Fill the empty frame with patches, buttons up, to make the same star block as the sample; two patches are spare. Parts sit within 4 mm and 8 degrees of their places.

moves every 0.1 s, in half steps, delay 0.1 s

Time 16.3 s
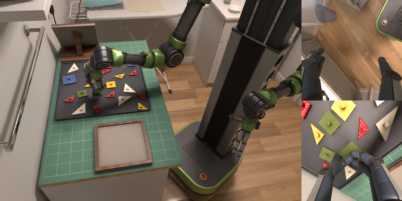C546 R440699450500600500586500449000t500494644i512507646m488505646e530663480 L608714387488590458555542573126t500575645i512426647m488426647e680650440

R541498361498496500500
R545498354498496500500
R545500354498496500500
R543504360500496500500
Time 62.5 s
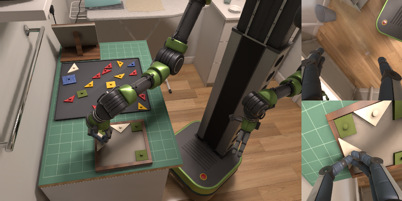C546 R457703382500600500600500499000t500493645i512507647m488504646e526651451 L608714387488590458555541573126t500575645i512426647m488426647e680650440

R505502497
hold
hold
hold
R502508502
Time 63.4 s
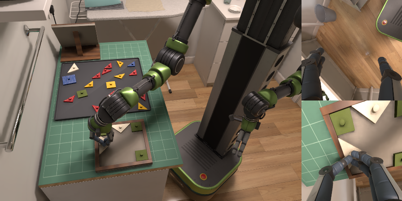C546 R458706382500600500600500501000t500493645i512507647m488504646e526651452 L608714387488590458555541573126t500575645i512426647m488426647e680650440

R495512507
R495510505
R497508504
Rt500500499i500498499m500501500
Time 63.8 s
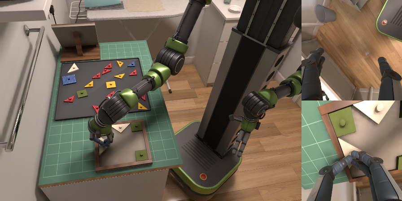C546 R457709382500600500600500501000t500493645i512507647m488504646e526651452 L608714387488590458555541573126t500575645i512426647m488426647e680650440

Rt500496500i500503499m500506500
Rt500493501i500505500m500508501
Rt500493501i500506500
Rm500505501
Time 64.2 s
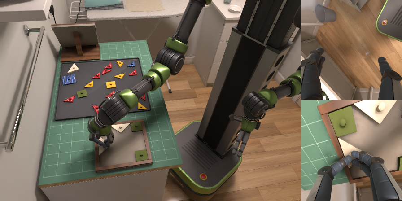C546 R457709382500600500600500501004t500489645i512510646m488510646e526651452 L608714387488590458555541573126t500575645i512426647m488426647e680650440

hold
hold
hold
R502486502
R501474504
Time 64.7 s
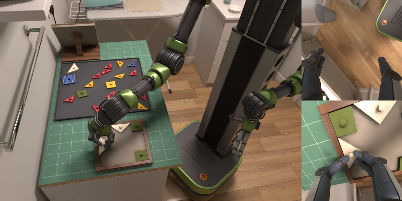C546 R457709382500600500600500501010t500486645i512513647m488513647e526651452 L608714387488590458555541573126t500575645i512426647m488426647e680650440

R502462511500502500500
R504458521500504500500
R509456547500510500500
R515460572500518500500
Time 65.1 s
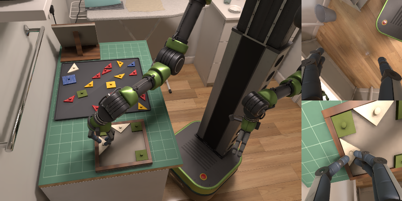C546 R457704384500600500600500500010t500486645i512513647m488513647e527652454 L608714387488590458555541573126t500575645i512426647m488426647e680650440

R521470604500526500500
R524480627500532500500
R527490646502536500500
R529498654502540500500
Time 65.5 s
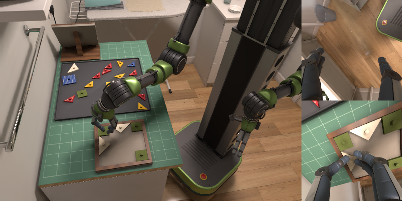C546 R460699400500600499599500486010t500486645i512513647m488513647e533660465 L608714387488590458555541573126t500575645i512426647m488426647e680650440

R529508656502542500500
R531518657502544498500
R529528654502546498500
R528532648500546498500
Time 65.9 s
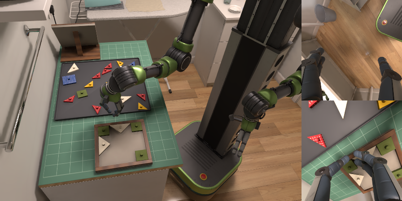C546 R465700424500600500593500464010t500486645i512513647m488513647e541666479 L608714387488590458555541573126t500575645i512426647m488426647e680650440

R527532634500542500500
R522528616502538500500
R519524593502532500500
R515520570502524500500
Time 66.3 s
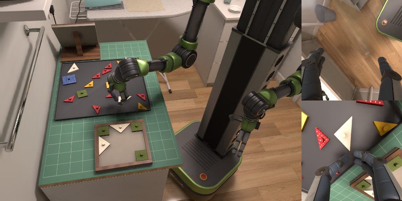C546 R469705445500600499583500444010t500486645i512513647m488513647e549668489 L608714387488590458555542573126t500575645i512426647m488426647e680650440

R509516547502516500500
R507512528502510500500
hold
hold
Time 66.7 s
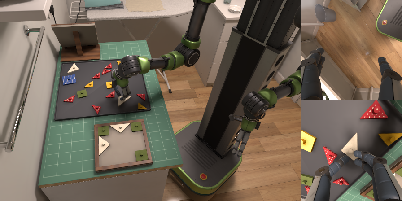C546 R470708452500600500577500436010t500486645i512513647m488513647e552668491 L608714387488590458555542573126t500575645i512426647m488426647e680650440

hold
hold
R502506502
R502514502
R502518502
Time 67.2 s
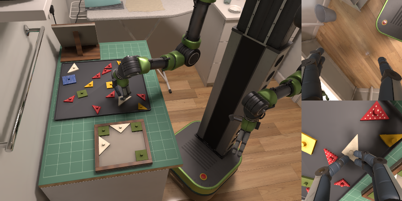C546 R470709453500600500577500436010t500486645i512513647m488513647e552668491 L608714387488590458555542573126t500575645i512426647m488426647e680650440

R502516500
hold
hold
hold
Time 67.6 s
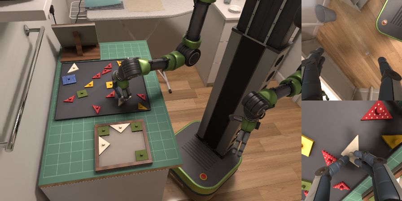C546 R470711453500600500577500436010t500486645i512513647m488513647e553669492 L608714387488590458555542573126t500575645i512426647m488426647e680650440

Rt500504500i500496500m500496500
Ri500495500m500495500
Rt500505500m500495500
Rt500505500i500495500m500494500
Rt500505500i500495500m500495500
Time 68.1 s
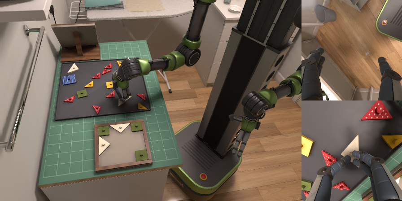C546 R470711453500600500577500436001t500490645i512509647m488508647e553669492 L608714387488590458555542573126t500575645i512426647m488426647e680650440

Rt500501499i500499499m500499499
Rt500505498i500495498m500496498
Rt500505498i500495498
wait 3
R500492502
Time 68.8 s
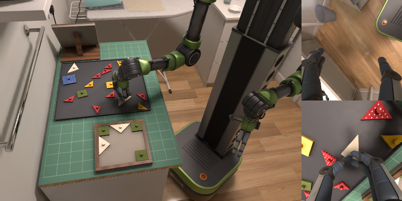C546 R470711453500600500577500436000t500493645i512507647m488504645e553669492 L608714387488590458555542573126t500575645i512426647m488426647e680650440

R500484502
R500466500
R502452500
R502448500
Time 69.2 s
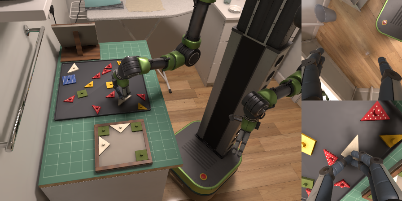C546 R470707453500600500577500436000t500494645i512507647m488504646e552668491 L608714387488590458555542573126t500575645i512426647m488426647e680650440

R502454500
R502470500
hold
hold
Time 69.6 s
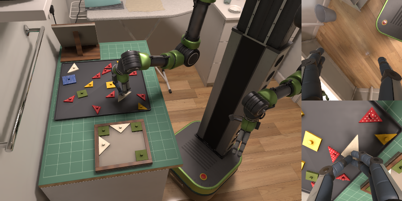C546 R470701453500600500577501436000t500494645i512507647m488504646e551668490 L608714387488590458555542573126t500575645i512426647m488426647e680650440

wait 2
R503490493500496500500
R508482479500490500500
R519482453500478500500
R533488423500466500500
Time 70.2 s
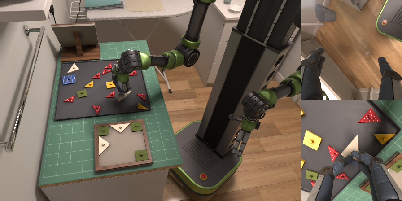C546 R471700451500600500578501438000t500494645i512507647m488504646e551668490 L608714387488590458555542573126t500575645i512426647m488426647e680650440

R546494389500452500500
R557498362498440500500
R563498345498432500500
R568500338498430498500
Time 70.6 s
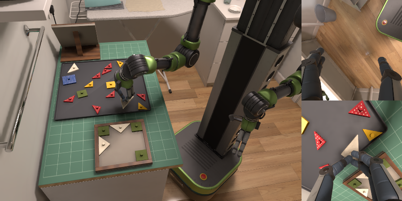C546 R478699434499600501592501460000t500494645i512507647m488504646e550668486 L608714387488590458555542573126t500575645i512426647m488426647e680650440

R568502338498432498500
R567504342498438500500
R560510357498444500500
R553516374498452500500
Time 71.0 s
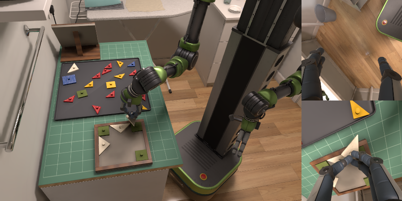C546 R488699408500600501600500495000t500494645i512507647m488504646e548666477 L608714387488590458555541573126t500575645i512426647m488426647e680650440

R542520400498462500500
R533520425498472500500
R522516451498482500500
R514510472
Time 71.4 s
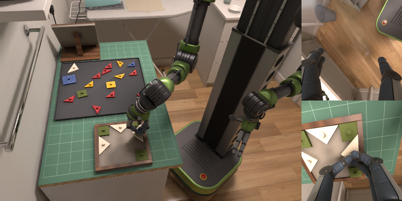C546 R495702392500600501599500516000t500494645i512507647m488504646e548665471 L608714387488590458555541573126t500575645i512426647m488426647e680650440

Rt500502499m500499500
hold
hold
hold
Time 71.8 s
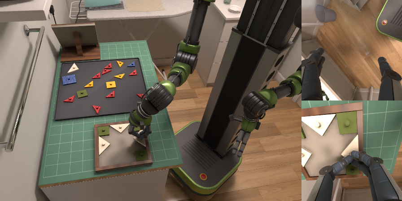C546 R496703390500600500598500519000t500493645i512507647m488504646e547664470 L608714387488590458555541573126t500575645i512426647m488426647e680650440

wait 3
R499500504
hold
hold
R500498502
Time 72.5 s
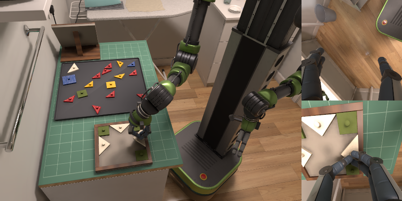C546 R496704390500600500598500519000t500493645i512507647m488504646e547665470 L608714387488590458555541573126t500575645i512426647m488426647e680650440

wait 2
R502508500500498500500
R504516501
R504524501
R504522501
R504518503
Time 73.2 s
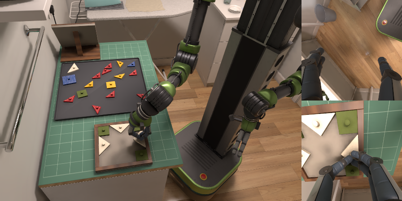C546 R496706390500600500598500520000t500493645i512507647m488504646e548665471 L608714387488590458555541573126t500575645i512426647m488426647e680650440

R504514503
R504510503
R502508502i500496499
Rt500500499i500499499m500501500
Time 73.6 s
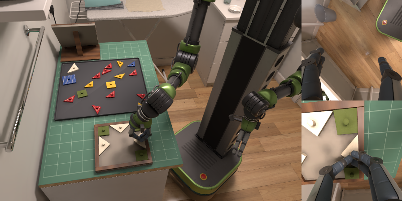C546 R496708390500600500598500520000t500493645i512507647m488504646e548665471 L608714387488590458555541573126t500575645i512426647m488426647e680650440

Rt500496500i500503499m500506500
Rt500494501i500506500m500509501
R502500502t500493501i500506500
hold
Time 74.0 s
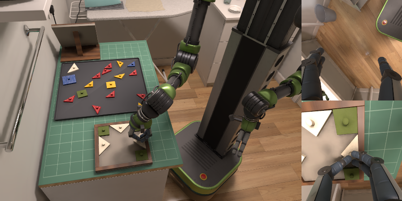C546 R496709390500600500598500520003t500489645i512510646m488509646e548665471 L608714387488590458555541573126t500575645i512426647m488426647e680650440

Rt500498500
hold
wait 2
R500488502
R499476504
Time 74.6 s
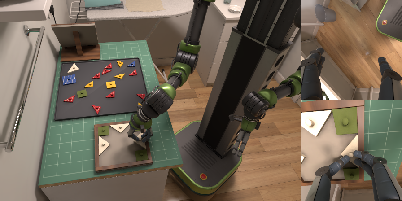C546 R496709390500600500598500520010t500486646i512513647m488513647e548665471 L608714387488590458555541573126t500575645i512426647m488426647e680650440

R496462509
R490456520500504500500
R475456546500510500500
R460462572500516500500
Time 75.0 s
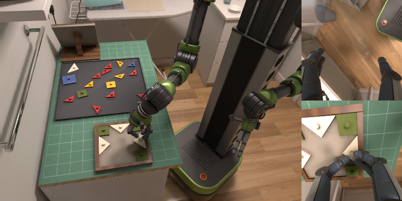C546 R495703392500600500598500518010t500486646i512513647m488513647e548665472 L608715387488590458555541573126t500575645i512426647m488426647e680650440

R441470605500524500500
R426480628500530500500
R417488645500536500500
R414496652500538500500
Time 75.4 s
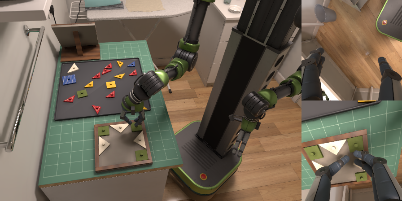C546 R484699410500600500600500503010t500486646i512513647m488513647e548667480 L608714387488590458555541573126t500575645i512426647m488426647e680650440

R413508654502540500500
R413518654502540500500
R414528650502542502500
R417532647502540502500
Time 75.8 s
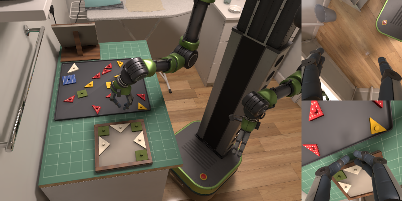C546 R470701434501600499598499482010t500486646i512513647m488513647e549668487 L608714387488590458555542573126t500575645i512426647m488426647e680650440

R425532634502538502500
R434530618502532500500
R450526592502526500500
R462522570502520502500
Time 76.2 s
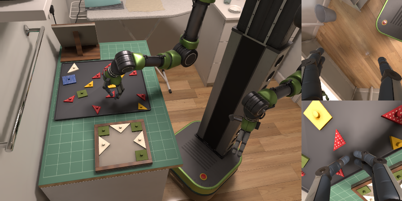C546 R459706454501600500593499463010t500486646i512513647m488513647e548668490 L608714387488590458555542573126t500575645i512426647m488426647e680650440

R475516546
R484510528502508502500
hold
R499502506500502500500
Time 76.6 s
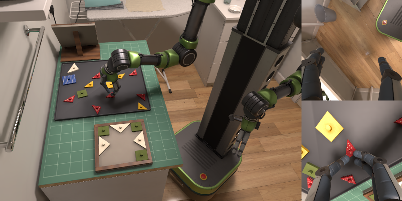C546 R456708460500600500591500458010t500486646i512513647m488513647e548668490 L608714387488590458555542573126t500575645i512426647m488426647e680650440

hold
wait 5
R502498498
hold
hold
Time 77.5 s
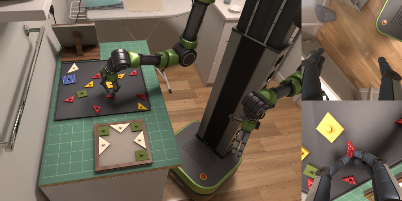C546 R456708460500600500591500458010t500486646i512513647m488513647e548668490 L608714387488590458555542573126t500575645i512426647m488426647e680650440

hold
R502506500
R502514500
R504518501
R502516500
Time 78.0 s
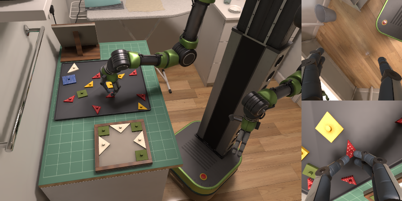C546 R456710460500600500591500458010t500486646i512513647m488513647e548668491 L608714387488590458555542573126t500575645i512426647m488426647e680650440

hold
hold
hold
Rt500504500i500496500m500495500
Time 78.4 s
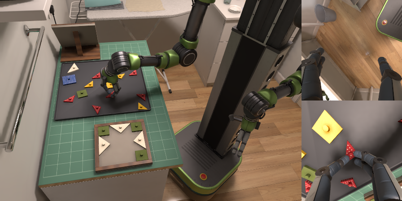C546 R456711460500600500591500458010t500486646i512513647m488513647e548668491 L608714387488590458555542573126t500575645i512426647m488426647e680650440

Rt500505500i500495500m500494500
Rt500505500
Rt500505500i500495500m500494500
Rt500501500i500499500m500499500
Rt500503498i500497498m500497498
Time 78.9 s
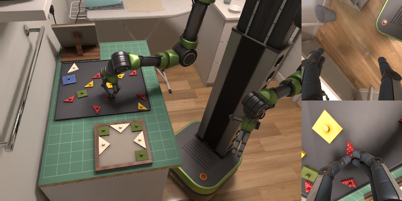C546 R456711460500600500591500458000t500491646i512509647m488506647e548668491 L608714387488590458555542573126t500575645i512426647m488426647e680650440

Rt500506498i500495498m500496498
hold
Rt500504499
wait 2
R502494500
R502484500
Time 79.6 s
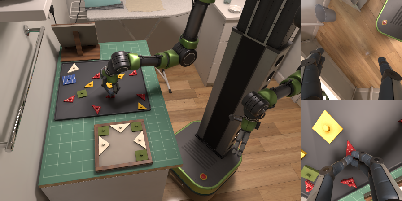C546 R456711460500600500591500458000t500493645i512507647m488503646e548668491 L608714387488590458555542573126t500575645i512426647m488426647e680650440

R502466500
R502450500
R502448500
R502454500
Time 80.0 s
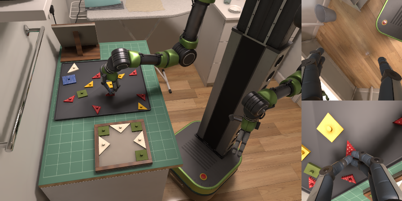C546 R456705460500600500591500458000t500494645i512507647m488503646e547668490 L608714387488590458555542573126t500575645i512426647m488426647e680650440

R500470500
hold
hold
hold
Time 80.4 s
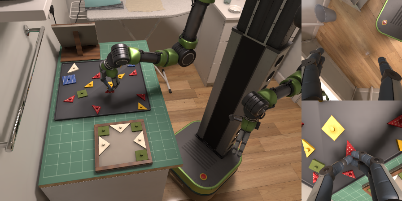C546 R456701460500600500591500458000t500494645i512507647m488503646e546668490 L608714387488590458555542573126t500575645i512426647m488426647e680650440

hold
R505490493
R510482482
R521482457500498500500
R532488431
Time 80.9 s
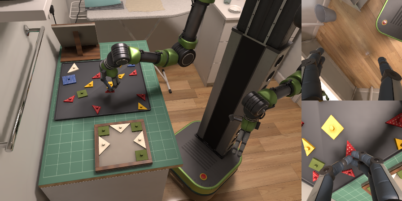C546 R457699457500600500591500458000t500494645i512507647m488503646e546668489 L608714387488590458555542573126t500575645i512426647m488426647e680650440

R546494399500496500500
R557498375500496500500
R564498358500494500500
R566498350
